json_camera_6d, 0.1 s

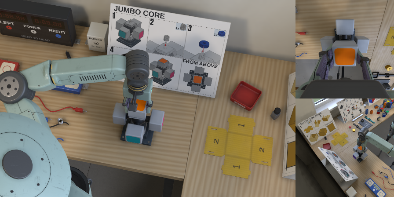R -31 27 1549, -1 49 87, 98 18 -9, 55. Base. Camera 2278, 1 -49 -87
{"arm": {"position": [-0.031, 0.027, 1.549], "rotation": [0.198, -0.854, 0.481, 0.980, 0.177, -0.090], "gripper": 0.055}, "base": [0.000, 0.000, 0.000]}

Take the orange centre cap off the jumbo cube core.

{"arm": {"position": [-0.030, 0.015, 1.527], "rotation": [0.199, -0.854, 0.480, 0.980, 0.177, -0.091], "gripper": 0.044}, "base": [0.000, 0.000, 0.000]}
